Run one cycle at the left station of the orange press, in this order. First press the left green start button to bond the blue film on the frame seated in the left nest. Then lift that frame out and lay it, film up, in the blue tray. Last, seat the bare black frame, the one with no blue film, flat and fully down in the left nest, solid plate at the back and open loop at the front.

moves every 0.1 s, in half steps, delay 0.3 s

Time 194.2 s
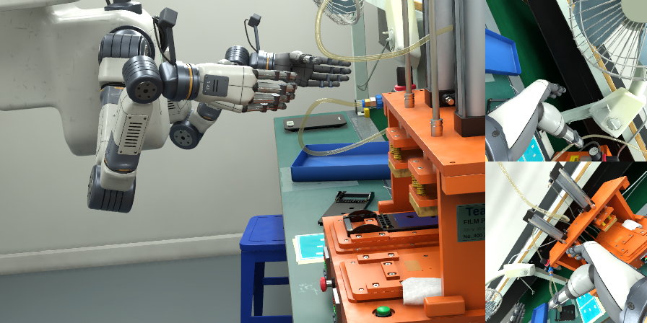C514 R500550597553511584582519446096t515488623i521606624m504606625r487607622l472604602e427596600 L541565708577503436439474425096t515512623i521394624m504394625r487393622l472396602e452605752

hold
Rt507504501i500503499m500501500
Rt537527501i501509496m500509499r500504499
Rt558557487i503525486m500522495r499513495l497504497
Rt549581466i505530479m500538483r497528485l494509493
Rt509586453i504527478m500535479r496530480l490516486
Rt485560464r496521484l491516485
Ri501505495l495508492
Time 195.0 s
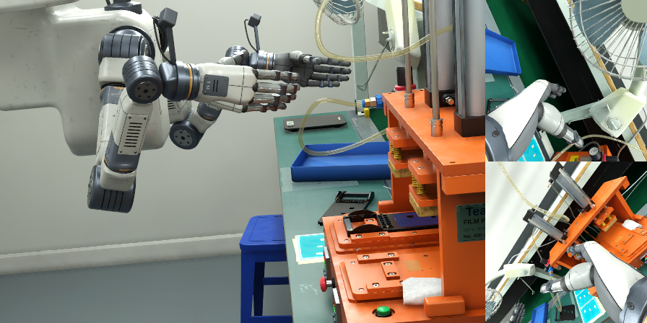C514 R500550597553511584582519446088t554513623i522616620m504617624r487612620l471605602e427596600 L541565708577503436439474425096t515512623i521394624m504394625r487393622l472396602e452605752

Ri499500500m501500500r499502498l498502497
Rt496494506i493477517m500474518r500489509l499499501
Rt492479512i490443525m500427519r503449521l502477513
Rt483465511i494422518m501401483r506410498l510438506
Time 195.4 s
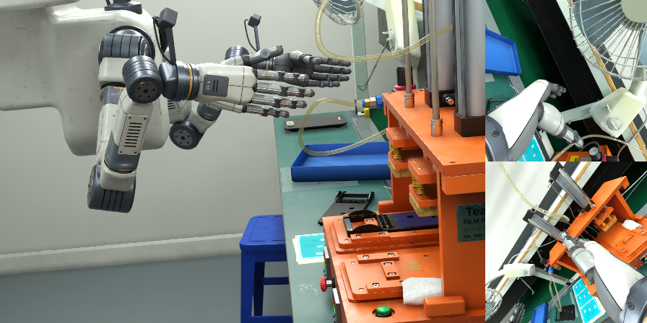C514 R500550597553511584582519446031t563599576i526639602m504652604r483642600l462620590e427596600 L541565708577503436439474425096t515512623i521394624m504394625r487393622l472396602e452605752

Rt471457500i498440504m502425453r507416458l515425476
Rt473465494i500472497m502468455r504453450l511450456
hold
Rt491490497i500497499m500499494l503499486
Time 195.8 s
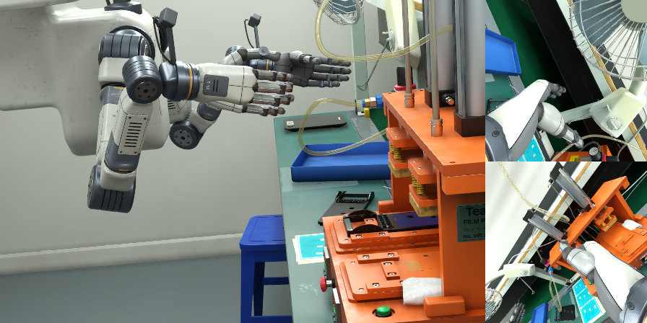C514 R500550597553511584582519446000t550582588i516582629m504576620r486586620l466589605e427596600 L541565708577503436439474425096t515512623i521394624m504394625r487393622l472396602e452605752

Rt494497496m500500498r500501495l501500496
R504502501508496500500t497499497r500501496
R511506502522492499500
R517510502537488500500t499500498
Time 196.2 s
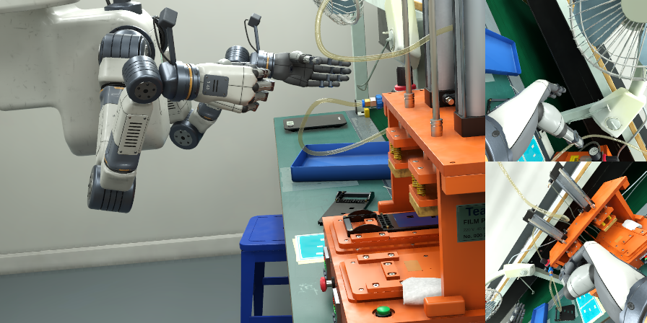C514 R500550597553511584582519446000t524546584i517551625m506544575r490539570l477538562e427596600 L541565708577503436439474425096t515512623i521394624m504394625r487393622l472396602e452605752

R521514504548484502500
R524516505554482504500
R524516505559482506500
R524518505561482505500
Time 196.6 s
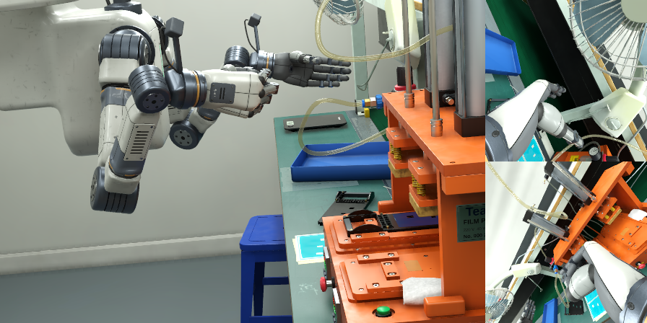C514 R502551597548497588585527454000t521544581i517547624m506544574r490540566l478538560e429598601 L541565708577503436439474425096t515512623i521394624m504394625r487393622l472396602e452605752

R524520507561484505500
R524520507559484506500
R524520507559484506500
R524520507561484507500
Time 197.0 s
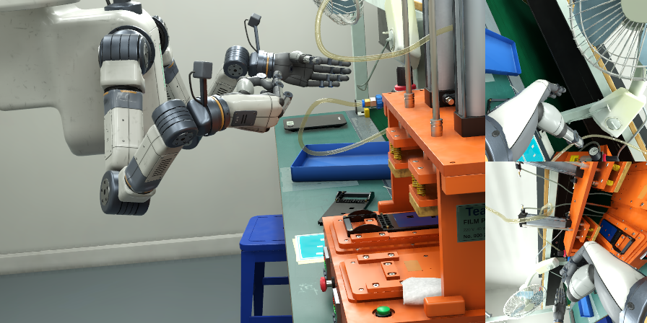C514 R506553598537461584588544482000t521544580i517547624m506544574r490540566l478538560e433601607 L541565708577503436439474425096t515512623i521394624m504394625r487393622l472396602e452605752

R522520507559486509500
R520522506559486509500
R520522506559486509500e489510533
R522522505560486511500e469504515
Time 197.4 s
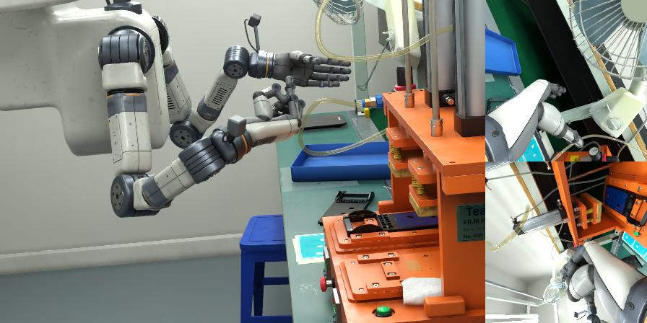C514 R511556599530428563586548514000t521544580i517547624m506544574r490540566l478538560e436605615 L541565708577503436439474425096t515512623i521394624m504394625r487393622l472396602e452605752

R521524504558486514500e458500503
R519526504558486514500e459498499
R519526504561486515500e461496498
R521526502561486517500e465496499
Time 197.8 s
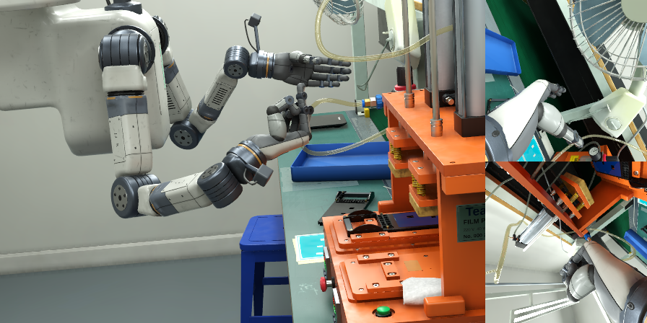C514 R516559598531409529580541544000t521544580i517547624m506544574r490540566l478538560e434607622 L541565708577503436439474425096t515512623i521394624m504394625r487393622l472396602e452605752

R521526502557488518500e472496502
R521528504557488518500e473496500
R519528504558488520500e477498505
R519528504558488520500e478496503
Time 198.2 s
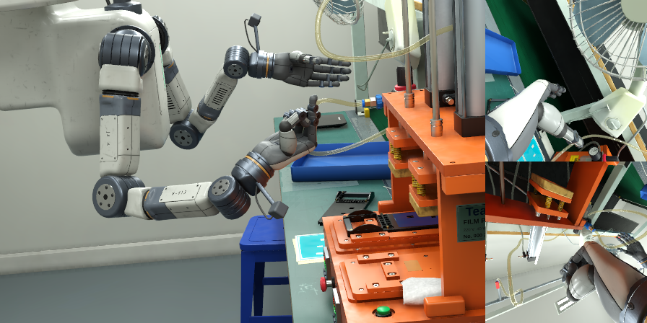C514 R521565597540409491570524567000t521544580i517547624m506544574r490540566l478538560e426607622 L541565708577503436439474425096t515512623i521394624m504394625r487393622l472396602e452605752

R520530506558488522500e480494500
R518532508556488522500e483496506
R517532511556490522500e486500511
R515534513558492522500e488500513
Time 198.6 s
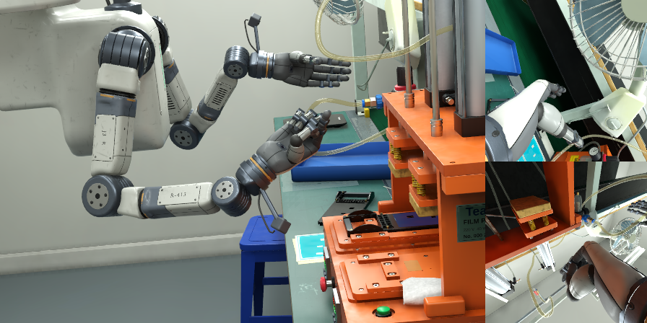C514 R526572597555427458561501579000t521544580i517547624m506544574r490540566l478538560e421606623 L541565708577503436439474425096t515512623i521394624m504394625r487393622l472396602e452605752

R515536513558494522500
R514540517559494524500
R513542520559494524500
R511542522558496522500
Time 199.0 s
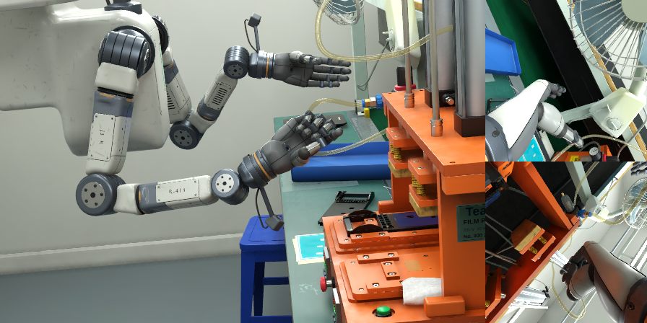C514 R530580598568461438557476579000t521544580i517547624m506544574r490540566l478538560e417606625 L541565708577503436439474425096t515512623i521394624m504394625r487393622l472396602e452605752

R511544522559496524500
R509542525557496526500
R508542527555498527500
R506542527555498527500
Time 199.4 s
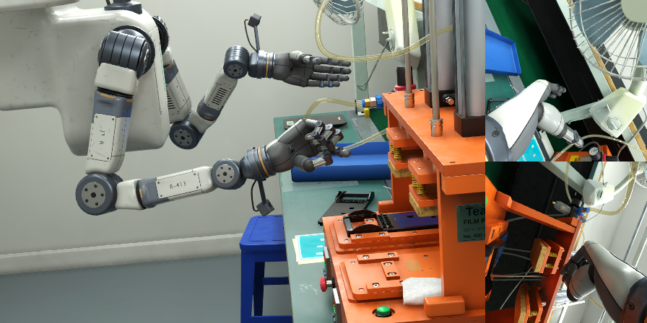C514 R533591602574502433560454565000t521544580i517547624m506544574r490540566l478538560e417606629 L541565708577503436439474425096t515512623i521394624m504394625r487393622l472396602e452604752

R506542529556498531500e523506503
R506538529554498531500e525504482
R506536529552498534500e528500459
R504536528550500534500e532496448
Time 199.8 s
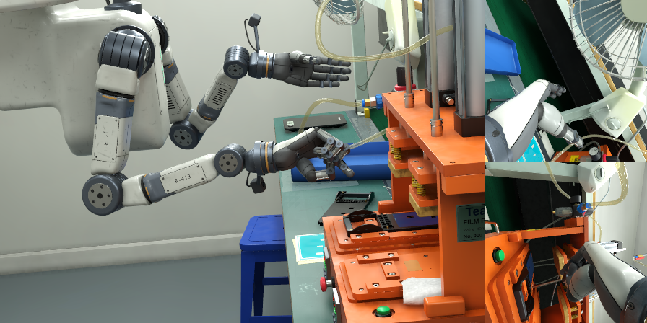C514 R535602608571544445569443544000t521544580i517547624m506544574r490540566l478538560e419607632 L541565708577503436439474425096t515512623i521394624m504394625r487393622l472396602e452604752

R502538528553500535500e536496459
R501536524549500534500
R501530522541500530500
R502522518532500524500
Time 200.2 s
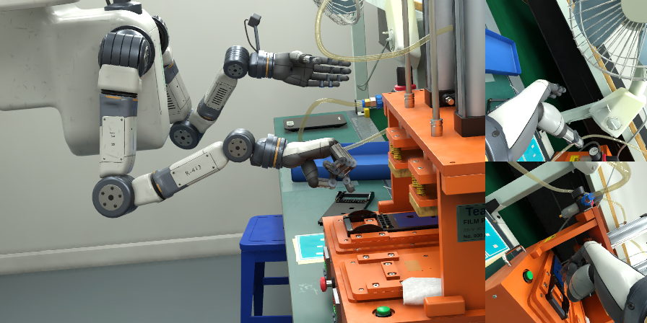C514 R536611616557577470582448523000t521544580i517547624m506544574r490540566l478538560e425607625 L541565708577503436439474425096t515512623i521394624m504394625r487393622l472396602e452605752

R501514512522500516500
R499508506512500510500
R500504502505500503500
hold
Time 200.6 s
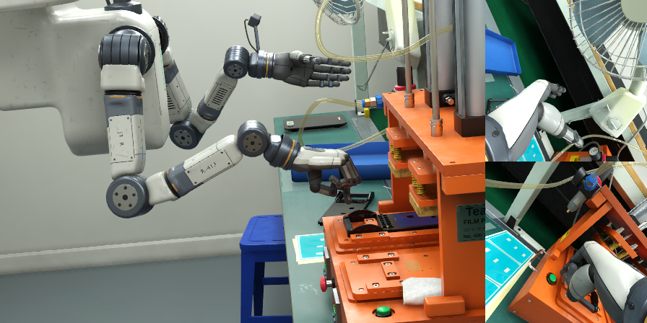C514 R536618621538593497592463508000t521544580i517547624m506544574r490540566l478538560e433607622 L541565708577503436439474425096t515512623i521394624m504394625r487393622l472396602e452605752

R500500500
hold
hold
hold
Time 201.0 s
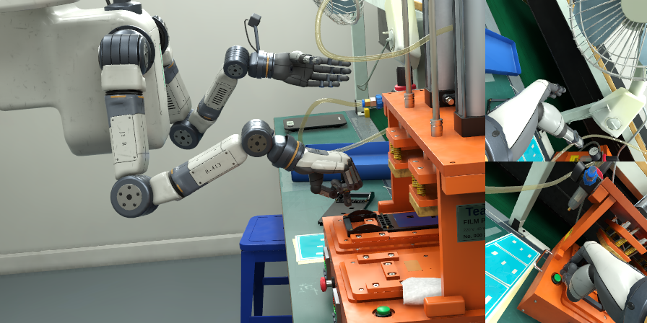C514 R535620622534594502594466506000t521544580i517547624m506544574r490540566l478538560e434607621 L541565708577503436439474425096t515512623i521394624m504394625r487393622l472396602e452605752

R502502500
R504506499
R504508499
R503508497
R505506497
R505506497
R503508497
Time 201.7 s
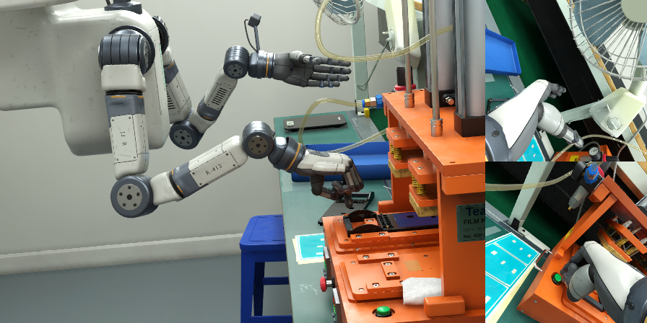C514 R536621622534594502594466506000t521544580i517547624m506544574r490540566l478538560e434607622 L541565708577503436439474425096t515512623i521394624m504394625r487393622l472396602e452605752

R502510500
R500512500
R498512500
R500512500
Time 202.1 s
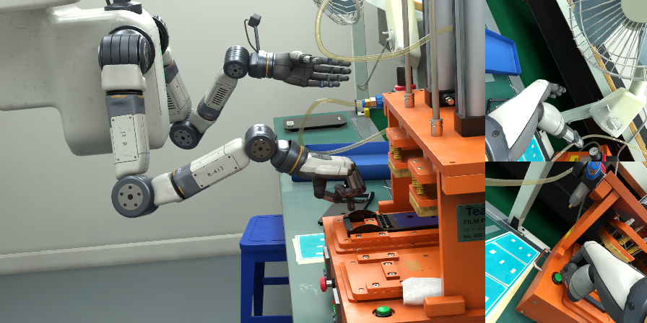C514 R537622622534594502594466506000t521544580i517547624m506544574r490540566l478538560e435607621 L541565708577503436439474425096t515512623i521394624m504394625r487393622l472396602e452605752

R500512500
R500512500
R500512500
R500514500
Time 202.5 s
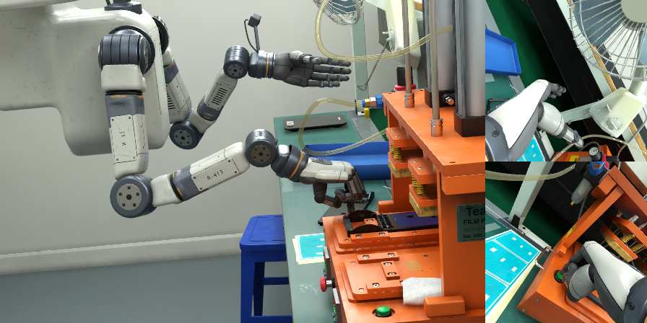C514 R537625622534594502594466506000t521544580i517547624m506544574r490540566l478538560e434607622 L541565708577503436439474425096t515512623i521394624m504394625r487393622l472396602e452605752

R498516500i500502501
R498518500
R500500500500500502500i500503501
Ri499503501
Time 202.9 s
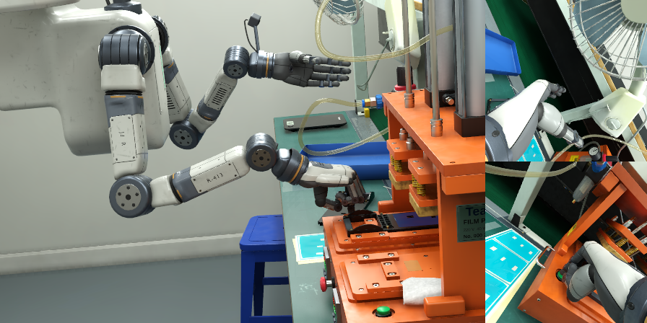C514 R537626622535594502593465506000t521544580i517546624m506544574r490540566l478538560e434607622 L541565708577502436439474425096t515512623i521394624m504394625r487393622l472396602e452605752

hold
hold
hold
hold
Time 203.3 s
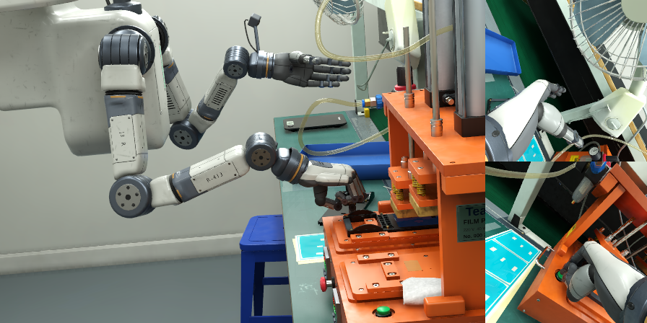C514 R537626622535594502593465506000t521544580i517548624m506544574r490540566l478538560e434607622 L541565708577503436439474425096t515512623i521394624m504394625r487393622l472396602e452605752

R497474497
R492446490
R477442462500504500500
R462456437500508502500i500499500
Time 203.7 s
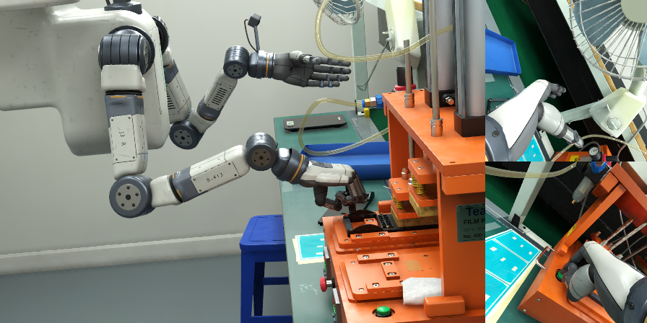C514 R537626622535594502594465506000t521544580i517548625m506544574r490540566l478538560e434607622 L541565708577503436439474425096t515512623i521394624m504394625r487393622l472396602e452605752

R455466426500508502500
R455472426500508500500
R460478437500508500500
R471484453
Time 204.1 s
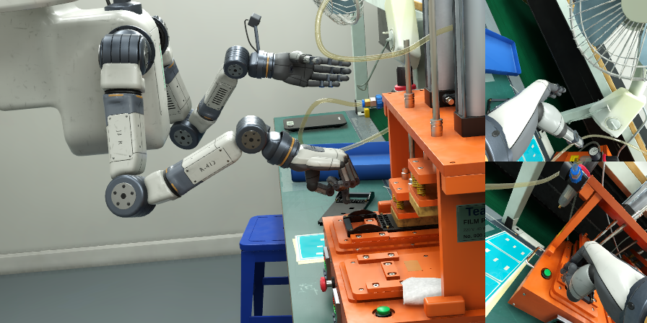C514 R532615614534594501594466503000t521544580i517549625m506544574r490540566l478538560e432605616 L541565708577502436439474425096t515512623i521394624m504394625r487393622l472396602e452605752

R484490475500502500500
R494498491
R500500500
hold
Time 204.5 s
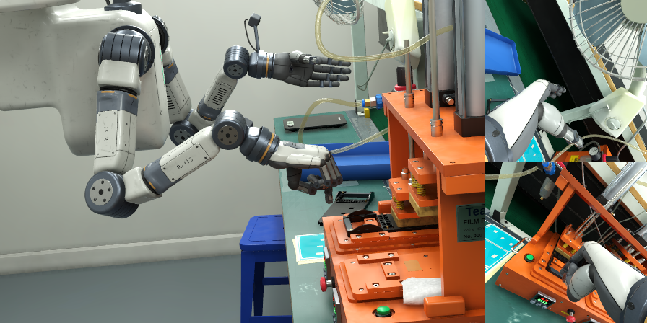C514 R524610601534594500594466499000t521544580i517548625m506544574r490540566l478538560e425602610 L541565708577502436439474425096t515512623i521394624m504394625r487393622l472396602e452605752

hold
Rt500500508i499508502m500500504
Rt498493528i500525505m499505523
Rt496469542i502542503m499528544
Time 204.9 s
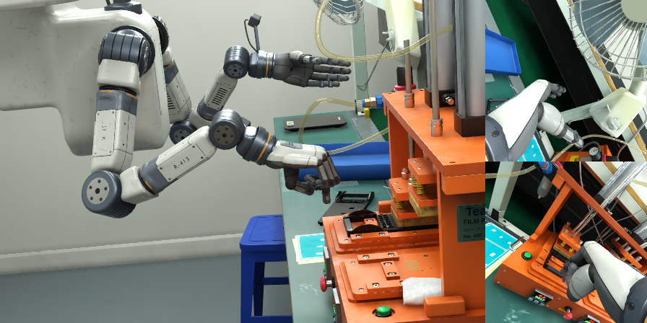C514 R523610600534594500594466499000t521544580i517548625m506544574r490540566l478538560e424602609 L541565708577503436439474425096t515512623i521394624m504394625r487393622l472396602e452605752

Rt494447533i504544498m499551543l501501499
Rt496453515i506531496m501550525
Ri504517496m501531507
Rt500490498i503507498m501517500
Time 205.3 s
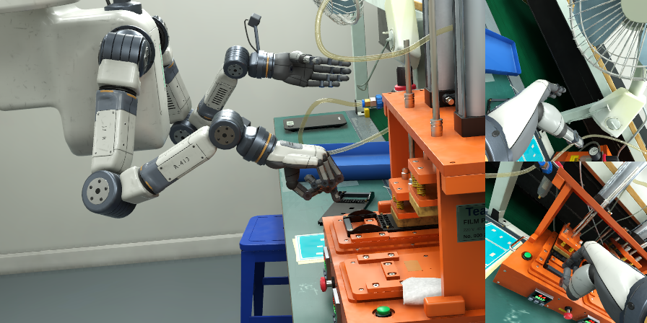C514 R523610600534594500594466499010t519536609i517573629m505550601r490540566l478538560e425602609 L541565708577503436439474425096t515512623i521394624m504394625r487393622l472396602e452605752

hold
hold
hold
hold
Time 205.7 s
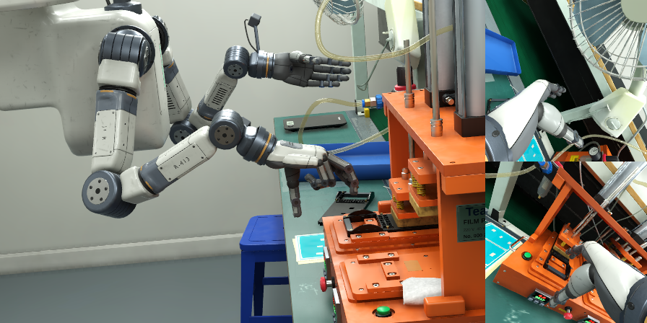C514 R523610600534594500594466499096t515490624i523604625m506601626r490540566l478539559e425602609 L541565708577503436439474425096t515512623i521394624m504394625r487393622l472396602e452605752

hold
hold
hold
Li501500500r500507501l500501500
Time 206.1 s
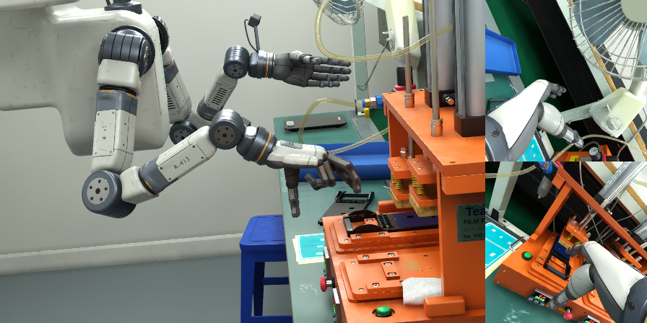C514 R523610600534594500594466499096t515488623i523606624m506606625r490540566l478539559e425602609 L541565708577503436439474425096t515512623i521394624m504394625r487393622l472396602e452605752

Li502500500m501500500r500533498l502518507
Lm502500500r502561474l505549500
Lr502554453l507562474
Li501500500r504529453l505542454
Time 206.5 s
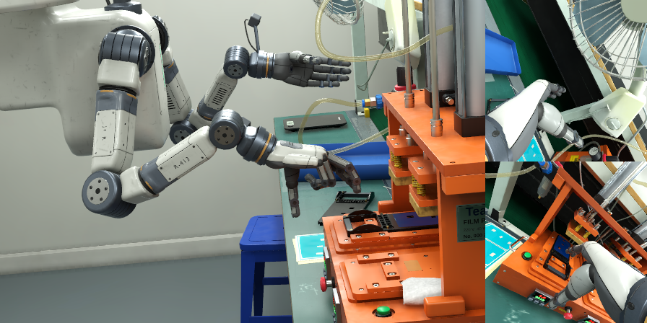C514 R523610600534594500594466499096t515488623i523606624m506606625r490540566l478539559e425602609 L541565708577503436439474425096t515512623i521394624m504394625r487395622l472396602e452605752

Lr502506473l503513462
Lr500501491l501500483
Lr500500495l501500494
Rt500515502i500489501m500490500 L500504500504500501500l500500496
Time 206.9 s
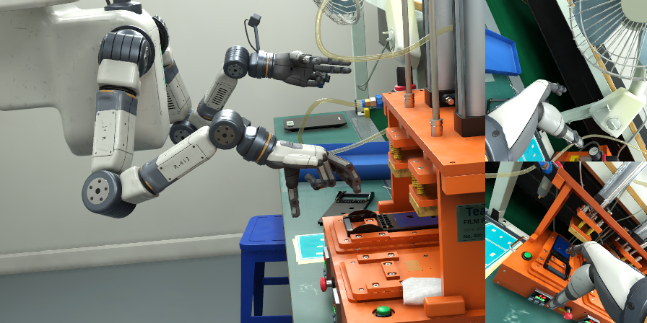C514 R523610600534594500594466499096t515488623i523606624m506606625r490540566l478539559e425602609 L541565708577503436439474425096t515512623i523395624m506394625r490460578l478461580e452605752

Rt500517502i500488501m500488500 L502512498513504503500l500500498
Ri500488500m500489500 L505520495522506505500l500500499
Rt500509500i501489500m500488500 L507528494528506508500
Rt500509499i501489500m500488500 L507532494533506511500
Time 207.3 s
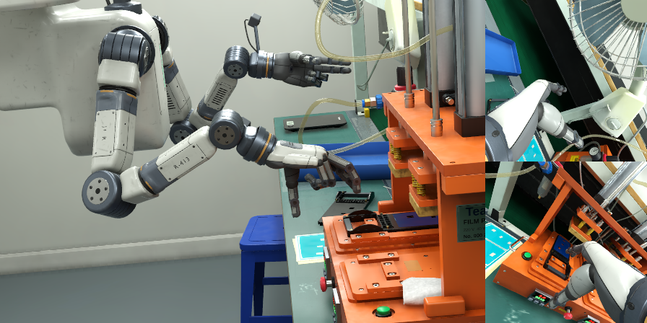C514 R523610600534594500594466499096t515491624i523602625m506604626r490540566l478539559e425602609 L541565708577504436439474425096t515512623i524395624m506394625r490460567l479461561e452604752

Rt500511500i500488500m500488500 L505532493535508511500
Rt500510500i500489500m500488500 L505532493533508509500e519484522
Rt500510500i500488500m500488500 L507532494533508509500
Rt500509500i500488500m500488500 L507532494533508511500
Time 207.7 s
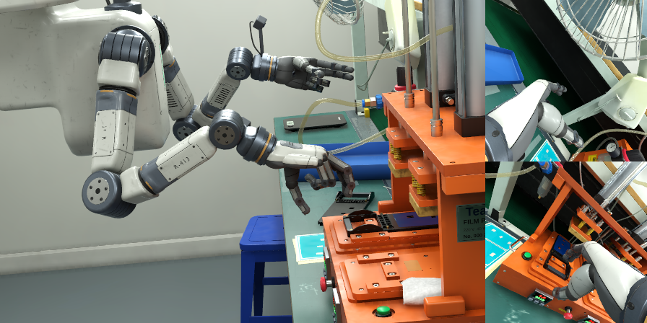C514 R523610600534594500594466499063t515508625i524585626m506587626r490540566l478539559e425602609 L542572707573521435437486424096t515512623i524395624m506394625r490460567l479461560e454602756

Rt500510500i500494500m500489500 L505534495535510511500
Rt500509500i500494500m500494500 L505536495535510509500
Rt500504500m501496500 L505534495533510509500
Rt500502499m500498499 L505536495533512509500
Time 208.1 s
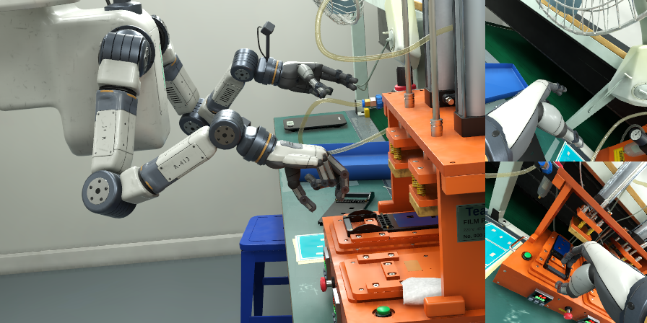C514 R523610600534594500594466499035t515521625i524570626m506571626r490540566l478539559e425602609 L543579705567542439433500426096t515512623i524395624m506394625r490460567l479461560e459599759

Rt500501500m500499500 L505536497533512509500e518482515
Re504504507 L505536497533514509500e518482515
L505538497533514509500e517486511
L503540497531516510500
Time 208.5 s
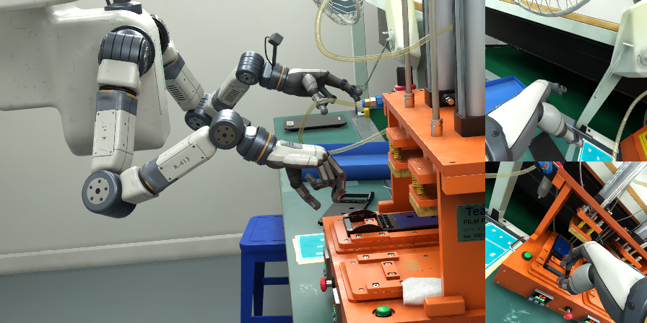C514 R523610600534594500594466499021t515528625i524565626m506564625r490540566l478539559e425602609 L544588704559561447426514434096t515512623i524395624m506394625r490460567l479461560e462597761

L504540499530518508500
L504542499528518508500
L504544499528520508500
L504544501528522508500
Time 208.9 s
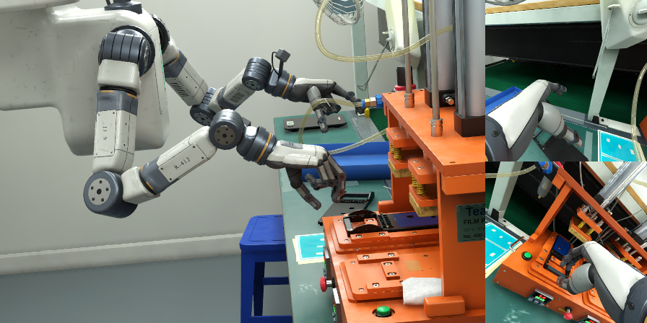C514 R523610600534594500594466499020t515529625i524564626m506564626r490540566l478539559e425602610 L545597704549577458419523447096t515512623i524395624m506394625r490460567l479461560e466593764

L505546503526522509500
L505548503524524509500
L503550503524526509500
L501550506523526509500
